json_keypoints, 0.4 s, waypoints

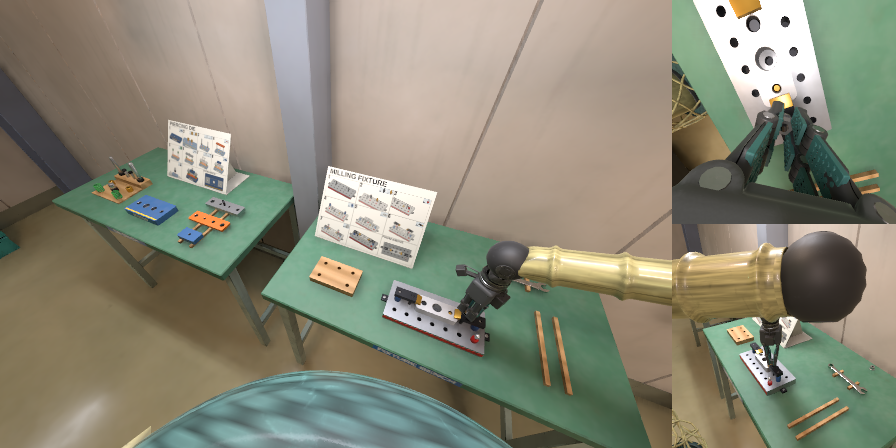R 552 -274 966, 0 0 -100, 70 -71 0, 12. Base. Camera 129 19 1643, 69 17 -70, 24 -97 0
{"arm": {"points": [552.0, -274.0, 1085.9, 540.2, -262.3, 965.9, 562.9, -285.5, 965.8]}, "base": [0.0, 0.0, 0.000]}

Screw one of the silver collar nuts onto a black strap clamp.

{"arm": {"points": [551.6, -273.6, 1081.9, 541.4, -263.6, 961.9, 560.9, -283.5, 961.8]}, "base": [0.1, 0.0, 0.000]}
